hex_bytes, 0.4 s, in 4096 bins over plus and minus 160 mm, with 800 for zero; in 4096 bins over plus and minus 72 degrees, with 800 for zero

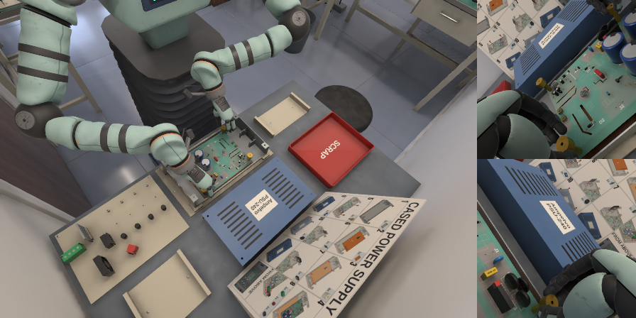R -45 684 267, 1 100 0, 81 0 -59, 9, tips 13 28 104, 18 49 105, 3 50 105. L 4 682 489, -1 100 0, -71 -1 71, 20, tips 13 -23 105, 18 -56 105, 4 -56 105. Base. Camera 731, 7 88 48, 100 -8 0

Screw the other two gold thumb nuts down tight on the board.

7FB8008058018027EBFFF7F178282780D8698217F98388117FC7F68058047FC807DDA8007AA80380482980F800848804800800800
